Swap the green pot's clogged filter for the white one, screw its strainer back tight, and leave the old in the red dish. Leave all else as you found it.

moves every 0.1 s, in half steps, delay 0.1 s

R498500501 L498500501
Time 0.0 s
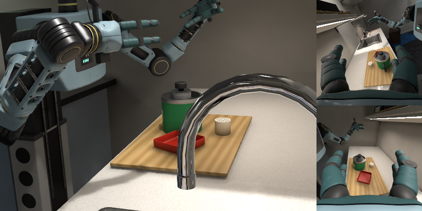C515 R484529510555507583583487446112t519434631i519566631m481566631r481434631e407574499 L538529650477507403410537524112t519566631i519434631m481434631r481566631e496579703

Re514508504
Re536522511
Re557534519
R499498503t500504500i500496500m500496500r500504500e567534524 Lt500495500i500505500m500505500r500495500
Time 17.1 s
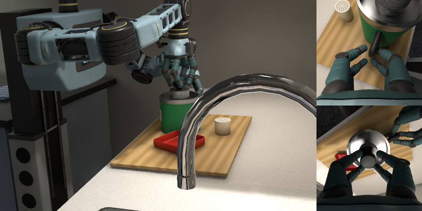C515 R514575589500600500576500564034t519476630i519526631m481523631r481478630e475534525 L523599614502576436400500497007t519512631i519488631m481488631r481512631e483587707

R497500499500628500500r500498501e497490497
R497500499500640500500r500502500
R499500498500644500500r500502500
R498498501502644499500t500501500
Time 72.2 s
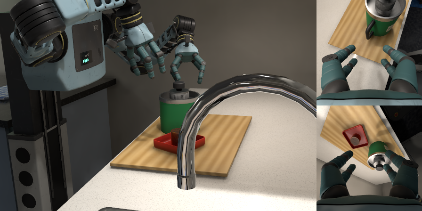C515 R491560563529595509451507587070t519457631i519543631m481543631r481457631e432518495 L524582634502577436400500497060t518538631i519462631m481462631r481538631e479579718

R494500496
hold
hold
hold
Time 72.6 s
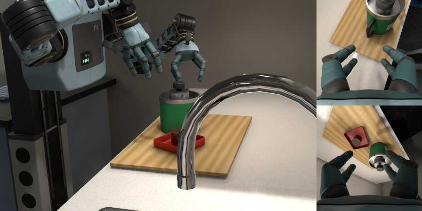C515 R490560562529595509452507587070t519457631i519543631m481543631r481457631e431519494 L524581635502577436400500497060t518538631i519462631m481462631r481538631e479579718

hold
hold
hold
hold
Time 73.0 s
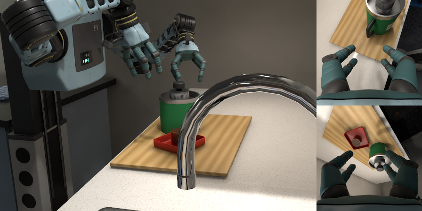C515 R490560562529595509452507587070t519457631i519543631m481543631r481457631e431518494 L524581635502577436400500497060t518538631i519462631m481462631r481538631e479579718

hold
hold
hold
hold
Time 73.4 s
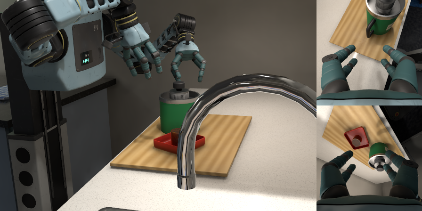C515 R490560562529595509452507587070t519457631i519543631m481543631r481457631e431518494 L524581635502577436400500497060t518538631i519462631m481462631r481538631e479579718

done
